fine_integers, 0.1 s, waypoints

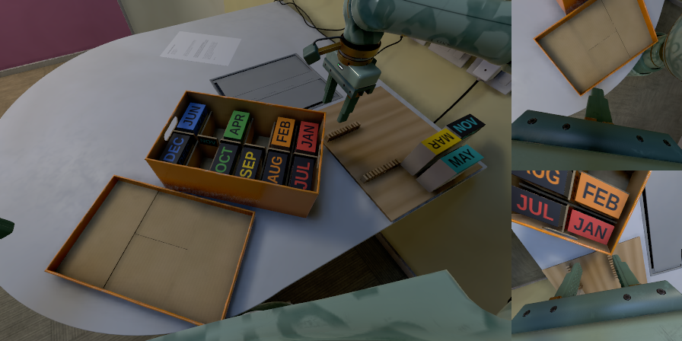R 522 -273 181, 0 0 -100, 99 15 0, 56. L 339 325 224, -8 -24 -97, -95 -27 14, 0. Base. Head -11 57. Camera 161 -14 544, 53 -11 -84, -20 -98 0
52215,-27272,18127,20424,23812,-33,5632,33851,32514,22427,23216,-17280,1244,0,0,0,0,-1994,10005

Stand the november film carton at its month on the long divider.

51984,-29150,18077,22329,22043,-45,5632,33876,32488,22412,23200,-17340,1231,0,4,-4,-4,-1941,10001
